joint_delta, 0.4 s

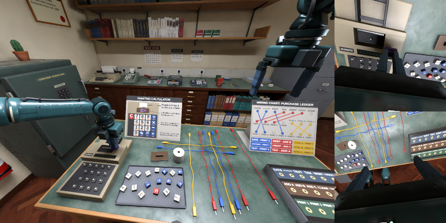R joints 141 43 -119 80 -57 105 -149, 463 -295 1197, 0 0 -100, 0 -100 0, 110. L joints 111 51 -123 97 102 -72 36, 481 289 907, 0 -1 -100, -7 -100 1, 13. Torso joints 365. Base. Camera 119 6 1317, 86 6 -51, 7 -100 0

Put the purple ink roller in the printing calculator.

R500500500501500500500500 L470552521433486480413488
